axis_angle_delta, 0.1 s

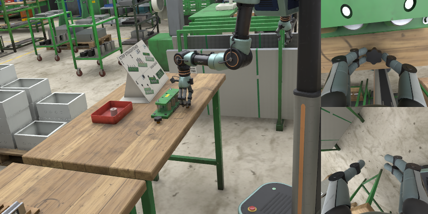R 373 -641 152, 21 -28 -94, -94 21 -27, 45, tips 0 -31 145, 12 31 146, -12 30 147. L 424 265 28, 0 0 -100, 24 -97 0, 32, tips 0 25 146, 12 -24 147, -12 -25 147. Base. Camera -785 1577 722, 68 -63 -37, -71 -70 -11

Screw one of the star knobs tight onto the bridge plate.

right position: 0.0 0.0 0.0; gripper: 4.5; thumb: 0.0 -0.1 0.0; index: 0.0 0.0 0.0; middle: 0.0 0.0 0.0
left position: 0.0 0.0 0.0; gripper: 1.5; thumb: 0.0 -1.4 -0.5; index: 0.0 1.0 -0.3; middle: 0.0 1.0 -0.3
base: 0.0 0.0 0.0
